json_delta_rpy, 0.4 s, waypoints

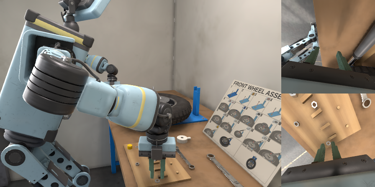R 352 -455 36, 0 0 -100, 93 -36 0, 21. L 317 359 70, -9 -40 -91, 98 -19 -1, 57. Base. Camera 158 -994 449, 25 94 -25, 97 -26 -2

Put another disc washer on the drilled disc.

{"right": {"position": {"x": 0.8, "y": 0.1, "z": -15.5}, "rotation": {"roll": 0.0, "pitch": -0.1, "yaw": 0.0}}, "left": {"position": {"x": 0.2, "y": 0.2, "z": -0.2}}, "base": {"forward": 0.1, "left": 0.1, "turn_left": 0.0}}
